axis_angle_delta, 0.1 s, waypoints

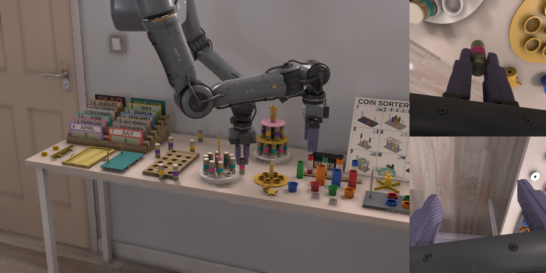R 483 -87 287, 0 0 -100, 0 100 0, 94. L 273 215 100, 1 0 -100, 98 20 1, 19. Base. Camera 309 -1626 824, -9 94 -32, 100 9 -1

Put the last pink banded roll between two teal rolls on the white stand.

right position: 0.0 0.0 0.0
left position: -0.3 0.2 0.4; rotation: 0.01 -0.06 1.00 9.0; gripper: 1.7
base: 0.0 0.0 0.0
